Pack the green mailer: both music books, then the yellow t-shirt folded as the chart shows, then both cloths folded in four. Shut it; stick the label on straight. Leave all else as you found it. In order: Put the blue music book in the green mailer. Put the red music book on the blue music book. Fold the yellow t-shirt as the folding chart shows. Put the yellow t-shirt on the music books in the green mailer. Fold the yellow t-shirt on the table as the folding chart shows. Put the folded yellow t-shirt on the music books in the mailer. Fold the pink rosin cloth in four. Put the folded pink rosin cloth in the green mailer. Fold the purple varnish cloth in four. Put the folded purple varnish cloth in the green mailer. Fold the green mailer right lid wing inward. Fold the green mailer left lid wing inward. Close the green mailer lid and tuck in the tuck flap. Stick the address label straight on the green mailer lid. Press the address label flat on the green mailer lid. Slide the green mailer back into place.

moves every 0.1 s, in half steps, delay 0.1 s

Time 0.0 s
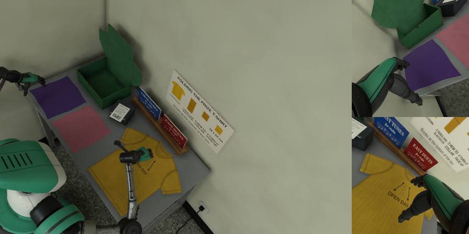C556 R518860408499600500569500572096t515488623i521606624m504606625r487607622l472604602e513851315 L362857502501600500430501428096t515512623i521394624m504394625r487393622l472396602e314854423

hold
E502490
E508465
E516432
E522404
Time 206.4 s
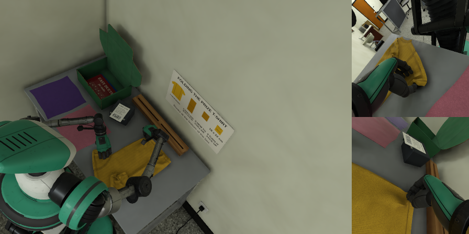C556 R528884455498600502447497585000t517548621i516559626m504551623r487550622l473552609e519824357 L466884424501600499468501595023t516468622i521431625m504429624r487431621l473428609e381835428

L499506498t502476491i499515496m500508498r500503500l500503500
Lm500506499r500504500l500504500
L501502497t501492497i500509498m500505500r500504500l500505500
L501504497t501492497r500505500l500505500
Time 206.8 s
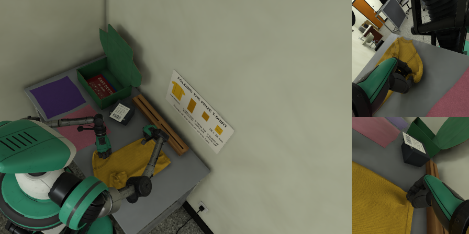C556 R528884455499600502447497585000t517548621i516559626m504551623r487550622l473552609e519824357 L466885423501600500468500595000t517452617i520439623m504438623r487435621l473433609e381835428

L501506497t501490497i500511498m501504500l500504500
L501506497i500511497r500504500l500503500
Lt501488495i500512496m500504499r500503500l500503500
L500506496t501487494i500514496m500504499r500503500l500503500
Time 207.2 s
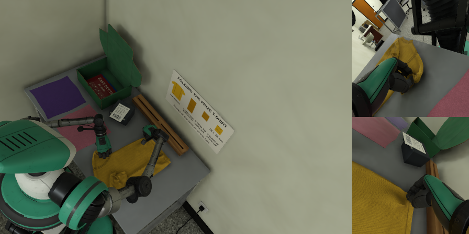C556 R528884455499600502447497585000t517548621i516559626m504551623r487550622l473552609e519824357 L466885423501600500468501595000t518452619i521439624m505442623r487440621l473438609e381835428

Lt501486493i499514495l500503500
L500506496t501485493i499515495m500503500r500502500
Lt501484492i499516494m500503499r500502500
L500506496t501483492m500504499l500501500
Li499517494r500502500l500502500
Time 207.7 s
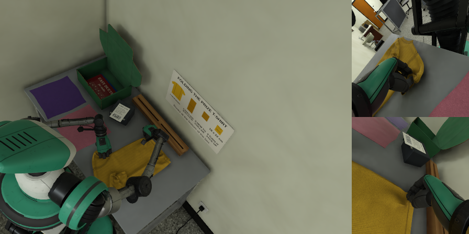C556 R528884455499600502447497585000t517548621i516559626m504551623r487550622l473552609e519824357 L466884423501600500467500595000t518452619i521439625m504444623r487443621l473440609e381835428

Lm500504499
L499506498t501483491
Li500518493m500505498r500501500l500501500
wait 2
R502498499 L501500497501498502500t502482490i500519493
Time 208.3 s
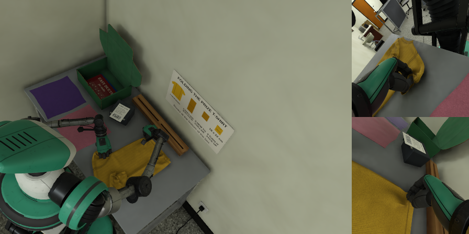C556 R528884455498600502447497585000t517548621i516559626m504551623r487550622l473552609e519824357 L466884422501600500468501595000t517451619i521439625m504445623r487445622l473443609e381835428

R502496499 L501492494501496502500
R503494498501500502500 L505482492503492501500r500501500
R502492496503498501500 L506474491503490501500l500501500
R502492496503498501500 L508470490503490501500t501481490
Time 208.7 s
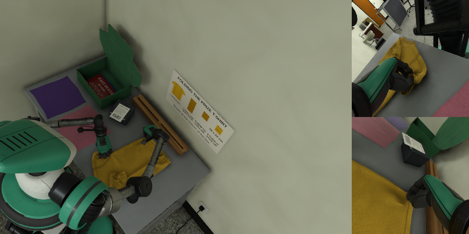C556 R529883455498600503447496585000t517548621i516559626m504551623r487550622l473552609e520824356 L467881421500600501463499593000t519452620i523439625m504446623r487445622l473443609e380835428

R502492496503498501500 L508468490503490501500m501504499
R504492495 L510468489504488502500
R504492495501498502500 L510470486504488502500i497520493r500501500l500501500
R504492495502498503500 L512474485503488501500t500481490
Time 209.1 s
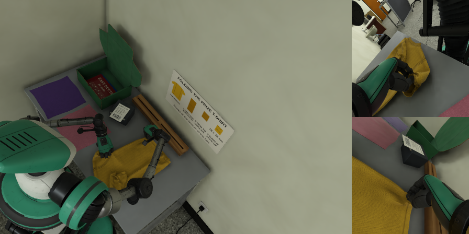C556 R529881454497600505446495584000t517548621i516559626m504551623r487550622l473552609e520824355 L469874418498600504455496589000t518452620i521439626m505446623r487446622l473444609e381834428

R504492495504498502500 L512478485503488501500m500505498
R505494492504498502500 L513480483504488502500t501480489i499521492r500501500
R506494494504498502500 L515480479505488504500l500501500
R509494492505498504500 L520482476507488503500t502479489
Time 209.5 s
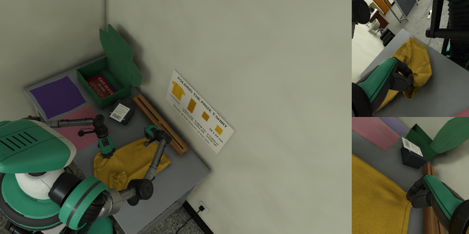C556 R530880453495600507445491583000t517548621i516559626m504551623r487550622l473552609e521824354 L472870415496600506447492585000t517451620i519439626m504446624r487447622l473445609e382834428

R510494489507498503500 L524484474507488503500
R510496489507496503500 L524484471507488503500
R510496489506496506500 L526486470507488503500i501522491m500506497r500501500
R510496489506496506500 L526488470507488503500l500501500
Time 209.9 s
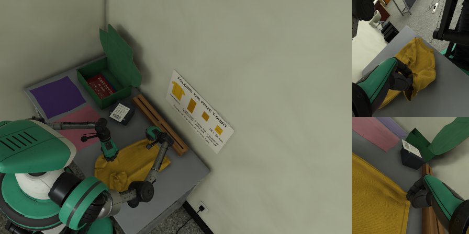C556 R533879451492599512443486581000t517548621i516559626m504551623r487550622l473552609e522825351 L477867409493599511440487579000t517451620i519439626m504446624r487448622l473446609e387835427

R509498488508496505500 L526490470506488506500
R509498488508496505500 L524494471506488506500
R510498487506498506500 L524498471505488504500
R510502486506498506500 L523502469505488504500
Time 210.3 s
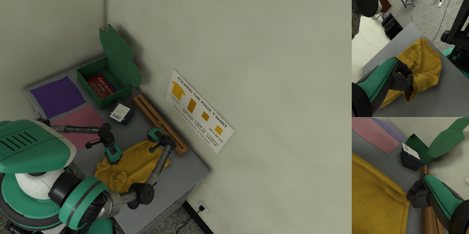C556 R534879449488598516442480579000t517548621i516559626m504551623r487550622l473552609e522826349 L482866404488598513435482574000t517451621i519439626m503446624r487448622l473446609e394835425

R510502489509496506500 L526504470506486506500
R510502489509496506500 L526506470506486506500t502479488
R509502488509496506500 L526508470506486506500
R510504486508496505500 L524510471508488505500
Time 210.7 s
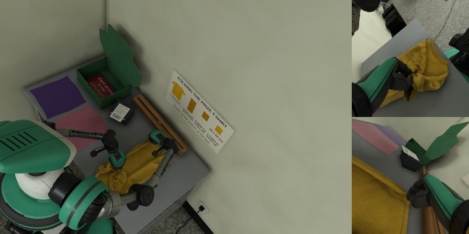C556 R536879446483596522441472576000t517548621i516559626m504551623r487550622l473552609e522826348 L488868397481597516428475565000t517451620i519439626m503446624r487448622l473446609e400835422

R509504488508496505500 L523510472508488505500
R509504488509498506500 L522510475505488504500
R507504489507496507500 L521510477505486504500
R508504490507496507500 L520514479504486502500
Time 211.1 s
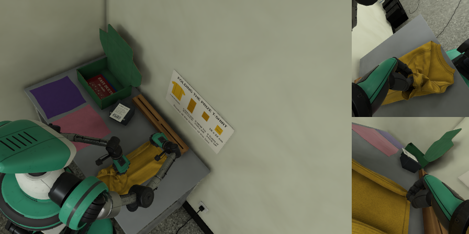C556 R538880444479594526441466573000t517548621i516559626m504551623r487550622l473552609e522827347 L492870393477596518424471558000t517451620i519439626m503446624r487448622l473446609e407835418

R507504493509496506500 L516516481504486502500
R508508490508496505500 L515522482502486503500
R510506489506496506500 L516522481502486503500e518496491
R508508490506496506500 L513524483502486503500e516490499
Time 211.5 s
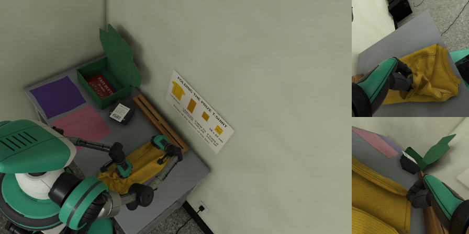C556 R540882442473591531441459569000t518548621i516559626m504551623r487550622l473552609e522826349 L496875388472595517419467548000t517451620i519439626m503446624r487448622l473446609e410835415

R507506493506496506500 L512520485501488502500e514490501
R504504495506496506500 L510516489501490502500e510492501
R502504496505498504500 L507512493501492502500e508492502
L502506496e504494502
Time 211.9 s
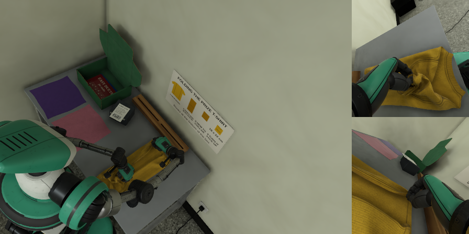C556 R541883441470589534441455567000t518548621i516559626m504551623r487550622l473552609e522825352 L497878386469594516417466543000t517451620i519439626m503446624r487448622l473446609e413833416

hold
hold
hold
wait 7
R503500493 L502500496
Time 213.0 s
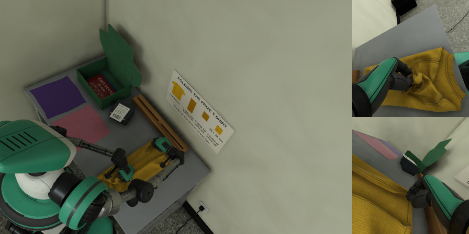C556 R541883441470589534441455566000t518548621i516559626m504551623r487550622l473552609e522824352 L497878386469594516416466543000t517451620i519439626m503446624r487448622l473446609e413832416

R507502489i503479492 L506502494t502479489e508492505
R508502490t500514493i503482493m500498499r500501500l500501500 L507502493t501486494i501518494m501504499r500499500l499499500e509488511
R506500494t499499500i504491497m500504501r500506500l500505500 L504502495t499502500i501509497m501499500r500495500l499495500e507486512
R503500498t497489503i504498499m500507502r500507500 L502500496499500498500t498513503i501503499m501495501r500492500l500495500e504488510
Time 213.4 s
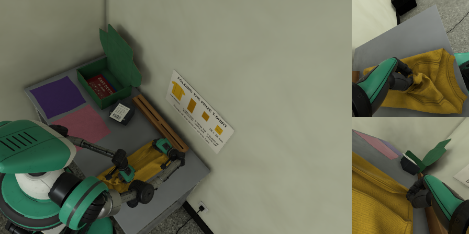C556 R542883440470589534441455566000t519546621i519559626m504552624r487553622l473555609e522825351 L498879385469594516416466543000t518453621i521439626m504445624r487445621l472444609e415830417

R502498499t496487504i503499499m500508502r500507500l499507500 L502498496t497514503m500496501r500494500l500494500e504488510
R499498498t496486503i501502499m500507501r500506500l500506500 L503498498499502498500t497517503i500498499m500493501r500494500l500494500e504488510
R501498497t499492501i501503500l500505500 L503500498t499508502i500497500m500497501r500497500e504490510
Ri500504500m500504500r500504500l500505500 L503500498499502498500t500506500i500494500m500495500r500495500l500494500e502488511
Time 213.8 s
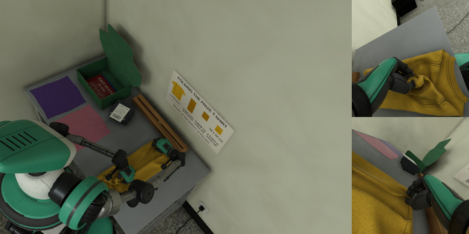C556 R542883439470589534441455566012t515532625i521559625m504560625r487560622l472561609e522824351 L499879385471594515416467544015t514469624i521440625m504439625r487439621l472438609e416828419

R502500499i500503501r500503500 L502500496499502498500t501501500i500497501m500498500r500497500l500496500e502488511
R502498499t500498500i500504500m500503500r500504500l500504500 L504498495498504497500t500504500i500495500m500495500r500495500l500494500e504488510
R501498497i500503500l500503500 L505498492498504497500t500502500i500498500m500498500r500498500l500498500e505490509
R503498493t500497500i500503500m500503500r500503500l500503500 L509500488497506495500t500504500i500496500m500496500r500496500l500496500e508490505
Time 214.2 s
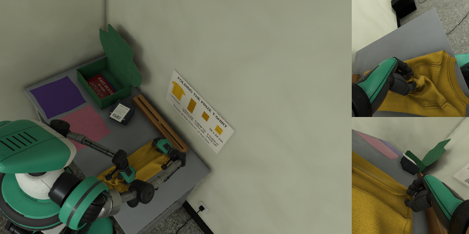C556 R543883439470589534441455566018t515530624i521563625m504564625r487564622l472566609e522824351 L500879384473595515417469546023t515472625i521435625m504435625r487434621l472432609e416825421

R505496492499500498500t500497500r500502500l500503500 L513498480496508493500t500502500i500498500m500498500r500498500l500499500e510488501
R508492490t500496500i500503500m500503500r500503500l500503500 L518496472495512491500t500503500i500497500m500497500r500497500l500497500e514484501
R509490488496502498500 L520496467494512490500e517484501
R512486485495504496500t500497500i500503500m500503500r500503500l500503500 L516494473494510490500t500502500i500498500m500498500r500498500l500498500e508490502
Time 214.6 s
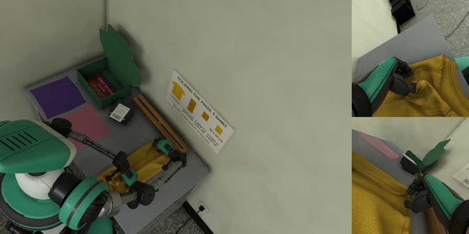C556 R544882437471590533440456567025t514527624i521567625m504567625r487567622l472569609e523825348 L504878378479597514419475553028t515475624i521432625m504432625r487431622l472429609e419822421

R513480483494504494500 L512490481494506490500t500502500i500498500m500498500r500498500l500498500
R514466477491506494500t501497500i500503500m500503500r500503500l500503500 L508476490494498490500m500498500
R514454473488510491500 L505462497492492491500t500502500i500498500m500498500r500498500l500498500
R514450466488514491500t500497500i500503500m500503500r500503500l500502500 L505456504495490491500e493482523
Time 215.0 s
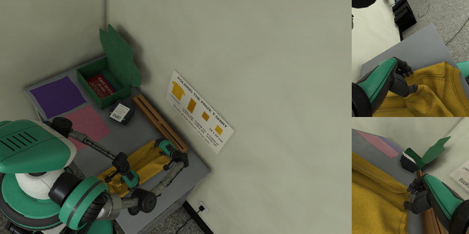C556 R548875432477593528442464573031t515524624i521570625m504570625r487570622l472572609e526826338 L506874376486599509417483554032t515477624i521430625m504429625r487429622l472427609e418822422

R515458460488516491500t500498500l500502500 L502458511496488493500t500502500m500499500l500498500e495472529
R517466452489518493500 L498464523496484493500i500499500m500499500r500499500e485478533
R516472446489520493500t500499500i500501500m500501500r500501500l500502500 L489468540496482493500m500499500
R515474437488524496500e516478415 L481472561496478493500
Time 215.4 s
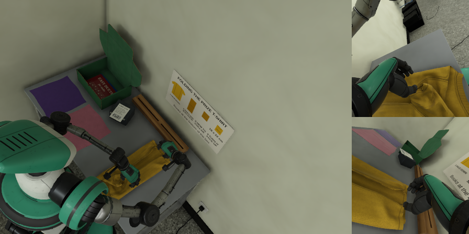C556 R552868422487597522450474583035t515522624i521572625m504572625r487572622l472574609e530825323 L506866380491599505411489545035t514478624i521428625m504428625r487428622l472425609e415818429

R515474432488526496500t500499500i500501500m500501500r500501500 L474472577498476492500t501501500i500499500m500499500r500499500l500499500
R514476428488528496500 L469474587499474494500
R512480424489530497500t500499500i500501500m500501500r500501500 L466476594497474495500t500501500i500499500m500499500r500499500
R513482426489528497500t500499500 L467476598497474495500t500501500
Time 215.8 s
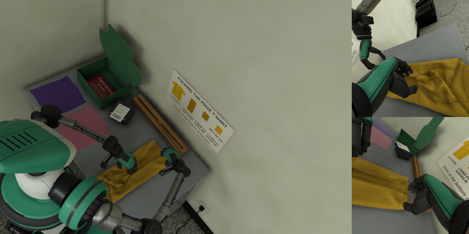C556 R555863407494598516467483593037t515521624i521573625m504573625r487573622l472575609e532818304 L500861397495600502404495529037t515479624i521427625m504427625r487427622l473425609e401817437

R513484429491528496500t500499500m500501500l500501500 L465480596499474494500t500501500i500499500m500499500r500499500l500499500
R511486437492524498500t500499500 L466482589500476496500t500501500
R507488446492522498500t500499500i500501500m500501500r500501500l500502500 L469486580500480496500t500501500i500499500m500499500r500499500l500499500
R505490459493516500500t500499500 L478488560499486498500t500501500
